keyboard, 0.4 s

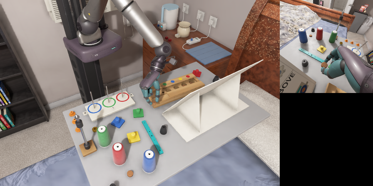R 55 644 636, 22 90 -37, -85 -1 -52, 9, tips 15 30 124, 15 63 125, 7 44 67, -10 41 59, -22 40 54. Base. Camera 754, -1 68 73, 100 1 0

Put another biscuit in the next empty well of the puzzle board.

> d55 f10 w72 k1 x9
